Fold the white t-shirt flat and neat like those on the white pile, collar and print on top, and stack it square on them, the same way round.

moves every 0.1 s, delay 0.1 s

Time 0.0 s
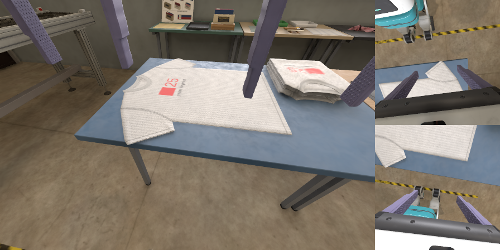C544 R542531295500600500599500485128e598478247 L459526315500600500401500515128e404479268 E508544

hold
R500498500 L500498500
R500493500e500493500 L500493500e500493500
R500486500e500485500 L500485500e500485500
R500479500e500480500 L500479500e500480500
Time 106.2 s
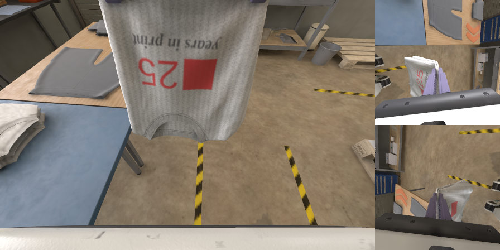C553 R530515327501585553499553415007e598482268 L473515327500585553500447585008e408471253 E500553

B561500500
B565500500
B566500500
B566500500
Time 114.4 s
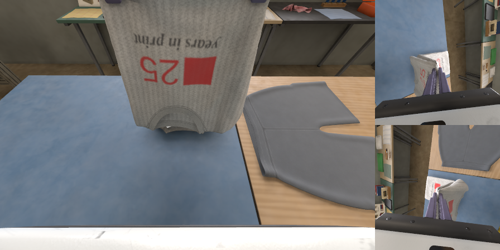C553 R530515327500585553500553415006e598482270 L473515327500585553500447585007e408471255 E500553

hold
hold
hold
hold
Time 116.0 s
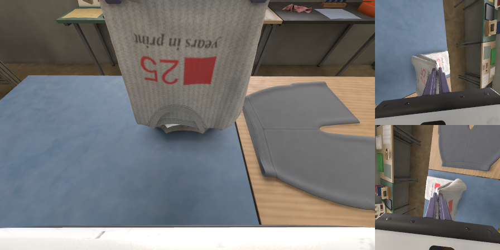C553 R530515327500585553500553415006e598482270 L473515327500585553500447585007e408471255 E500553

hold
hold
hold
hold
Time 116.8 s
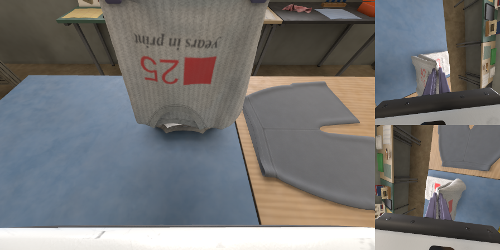C553 R530515327500585553500553415006e598482270 L473515327500585553500447585007e408471255 E500553

hold
hold
hold
hold
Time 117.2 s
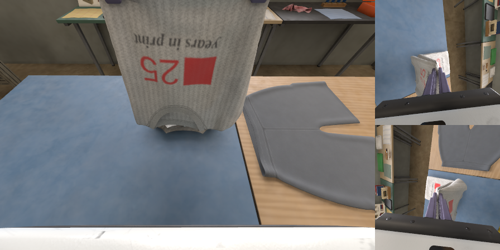C553 R530515327500585553500553415006e598482270 L473515327500585553500447585007e408471255 E500553

hold
R500502500 L500501500
R500504500 L501504500
R501506500 L501506500
R501507499 L501508500
R501509499 L501509500
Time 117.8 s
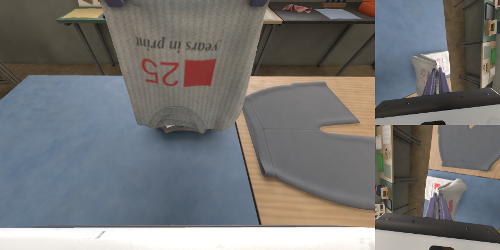C553 R530517327500585553499553415006e599483270 L473517327500585553500447585007e408471255 E500553

R501511500 L501510500
R501512500 L501512500
R501513500 L501513500
R501513499 L501513500500501500500
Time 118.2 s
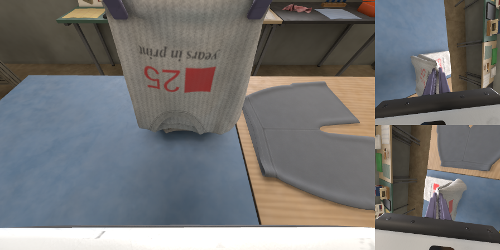C553 R531522327500585553500553415006e600484271 L474521327500585553500447585007e407471256 E500553

R502512499 L501512500
R501511500 L500511500
R501510500 L501510501
R501508503 L501508503
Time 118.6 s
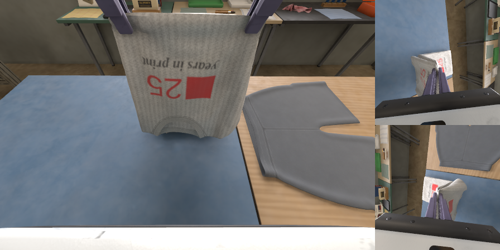C553 R531527326500585553500553415006e602487272 L474527327500585553501447585007e406472257 E500553

R501506506 L500506506
R500505511500501500500 L500505512
R500505517501501500500 L500505518501500500500
R500504522 L500504522
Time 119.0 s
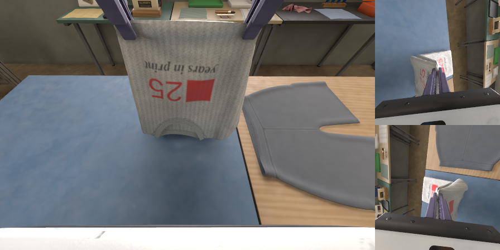C553 R532530329500585553499553415006e602488273 L474530330500585553501447585007e407473260 E500553

R500504523 L500504523501500500500
R500504523501500500500e495502506 L500504523
R500505522e495501505 L500505522501500500500
R500505520502500500500 L499506521
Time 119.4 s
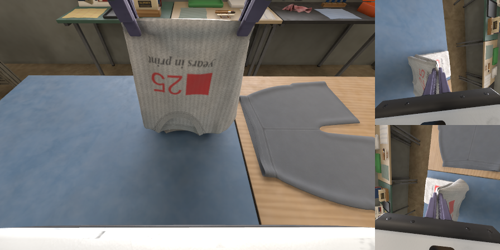C553 R532532339501585553499553415006e600490276 L474532340500584554501446584007e409475265 E500553

R500507519 L499507519501500500500
R499508519 L500508518
R499509518 L500508519
R500509518 L499508519501500500500
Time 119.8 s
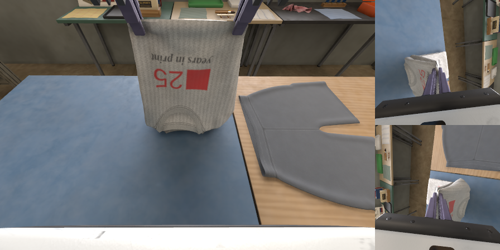C553 R531535348501584555499555416006e598492279 L474535348500584554501446584007e412477270 E500553

R500509518501500500500 L500509518e505503507
R499509517 L499509517502500500500
R499509517 L499509516
R500510516501500500500 L499510516
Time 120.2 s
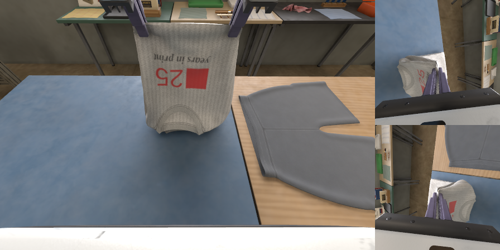C553 R531539355501584555499555416006e596494283 L474539356500583555501445583007e414479274 E500553

R500510516 L500510516
R500509515501499500500 L500509515
R499509513 L499509513501500499500
R499509512501500500500 L499509512
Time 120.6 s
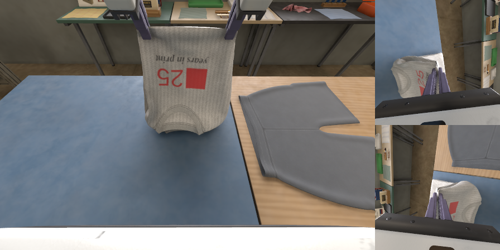C553 R531544362501583555499555417006e594497286 L474544363500583555501445583007e416482278 E500553

R500510512 L499509512501500500500
R500509511501500500500 L500510512
R500509510 L500510510501500500500
R500509509 L500509509
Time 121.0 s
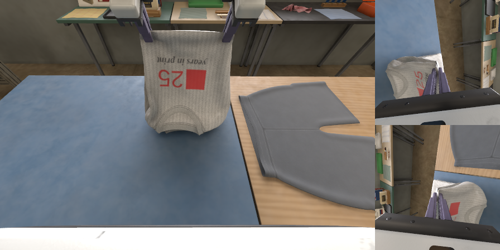C553 R531548368501583556499556417006e593500288 L474548369500583556501444583007e417485281 E500553

R499508509501500500500 L499507508
R499507508 L500507507
R500507506 L500506507501500500500
R500505505 L500505506
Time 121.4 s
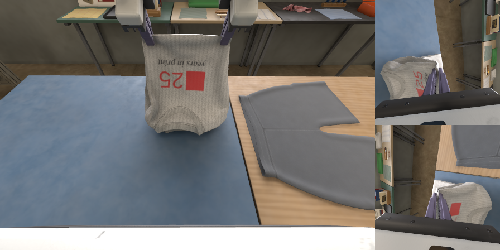C553 R531552371501582557499557418006e591502290 L474552372501582557501443582007e418487283 E500553

R500504504 L500504504
R500503503 L499504503
R500503503 L500503502
L500501501
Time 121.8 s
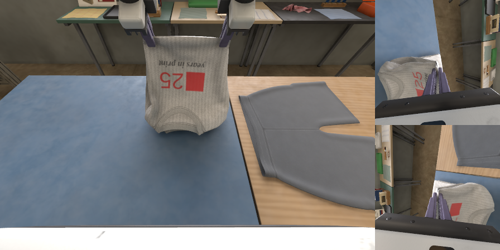C553 R531554373501582557499557418006e591503290 L473554374501582557501443582007e419488285 E500553

hold
hold
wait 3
R500499499 L500499499
R500498498 L500498498
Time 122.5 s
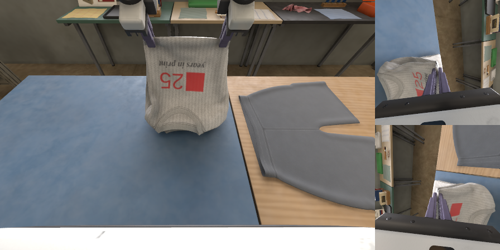C553 R531554374501582557499557418006e591503291 L473554375501582557501443582007e419488285 E500553

R499496496 L500497497
R499495495 L500496496
R500494494 L500495494
R500493494500500499500 L500494493500500499500
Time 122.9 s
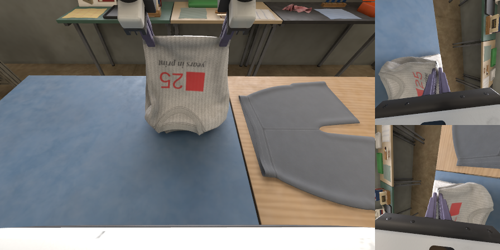C553 R531553372501582557499557418006e591502290 L474553373501582557501443582007e419487284 E500553

R500492493 L500493493
R500491491 L500492492
R500491490500500499500 L500492491500500499500
R500490490 L500491490
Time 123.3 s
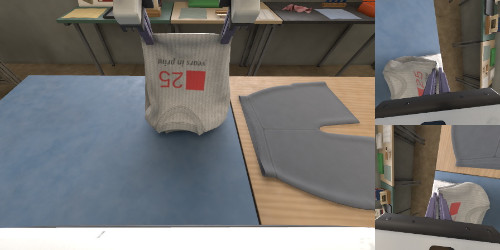C553 R531549369502582557499557418006e592500289 L474550370501582557501443582007e417486282 E500553

R499489489500500498500e500490494 L500491489500500499500
R500488489e499489493 L500491489500500498500
R499487488500501498500e499491494 L499491488e494494490
R499487487e499492495 L499490488500500498500
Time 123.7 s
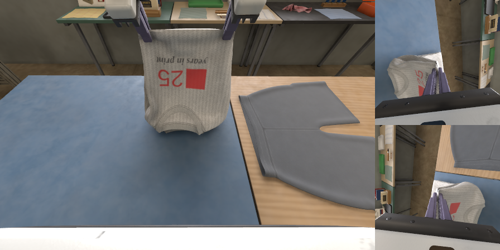C553 R531544364504582557500557418006e592496286 L473546365503582557500443582007e414484279 E500553

R499486486500500498500 L499490488
R500486486500500498500 L499489487499500498500
R499485486500500498500 L499489487499501498500
R499485486500501497500 L499489487500501497500
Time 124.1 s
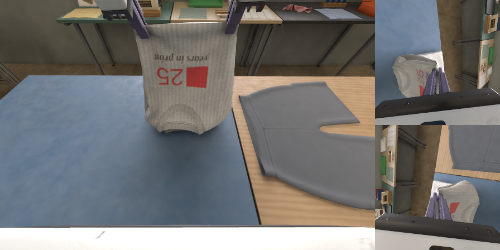C553 R530538358506582557501557418006e592493284 L473541359506582557499443582007e411481275 E500553

R498484485500501497500 L499490486500500497500
R498484485500500497500 L498490485500500497500
R498484484500500497500 L499491485500501497500
R497484484499501496500 L498490486500501497500
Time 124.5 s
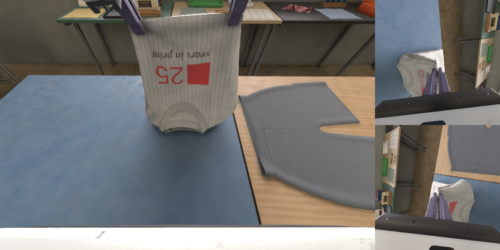C553 R529531351510581557503557418006e590489282 L472537353510581557497443582007e406481270 E500553

R496483484499501496500 L498490486499500496500
R496483484500501496500 L498491485499500496500
R497483485500501495500 L498492486500501496500
R497483485500501495500 L498493486500501495500
